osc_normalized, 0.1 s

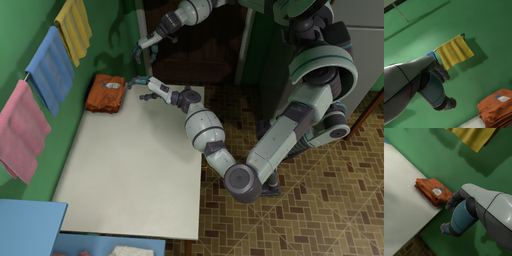R 839 -202 921, 22 8 -97, 91 34 23, 45, tips 21 25 153, 30 91 155, 6 91 155. L 810 120 1018, 87 -12 -48, -47 7 -88, 62, tips 21 -17 154, 30 -99 155, 6 -99 155. Base. Camera 523 997 1963, 2 -59 -81, -100 -6 1

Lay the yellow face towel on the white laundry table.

[0.000, 0.000, 0.000, 0.000, 0.000, 0.000, 0.24, 0.000, 0.000, 0.000, 0.000, 0.000, 0.000, 0.000, 0.000, 0.000, -0.004, 0.006, 0.025, -0.005, -0.099, 0.000, -0.04, 0.000, 0.000, 0.000, 0.000, 0.000, 0.000, 0.000, 0.000, 0.000, 0.000, 0.000, 0.000]
